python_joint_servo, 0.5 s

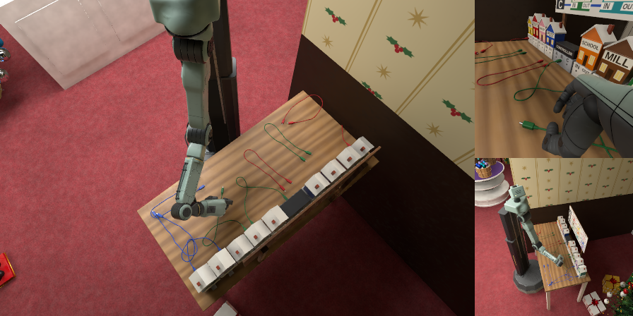R joints 13 15 67 39 -108 -78, 446 37 50, -47 10 -88, 20 98 0, 10, tips 22 35 128, 24 77 130, 8 52 90, -13 48 80. Torso joints 788. Base. Camera 823 172 1485, -38 -3 -92, 1 100 -4
arm.servo_j([0.232, 0.270, 1.177, 0.676, -1.889, -1.358])
arm.gripper.move(0.010)
arm.move_thumb(0.022, 0.035, 0.128)
arm.move_index(0.024, 0.077, 0.130)
arm.move_middle(0.008, 0.052, 0.090)
arm.move_ring(-0.013, 0.048, 0.080)
torso.move(0.788)
base.move(0.000, 0.000, 0.000)

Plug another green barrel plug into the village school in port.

arm.servo_j([0.252, 0.182, 1.228, 0.671, -1.845, -1.362])
arm.gripper.move(0.011)
arm.move_thumb(0.022, 0.035, 0.129)
arm.move_index(0.023, 0.077, 0.130)
arm.move_middle(0.008, 0.053, 0.089)
arm.move_ring(-0.013, 0.048, 0.079)
